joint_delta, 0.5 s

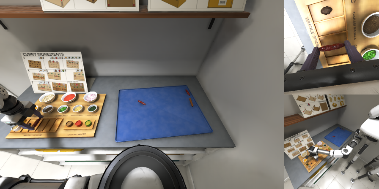R joints -98 94 93 66 85 89 121, 510 582 76, -1 0 -100, 100 2 -1, 63. Torso joints 662. Base. Head 0 48. Camera 249 0 592, 67 0 -74, 0 -100 0

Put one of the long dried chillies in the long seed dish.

R508485510493509485502498 B500500500 E499500
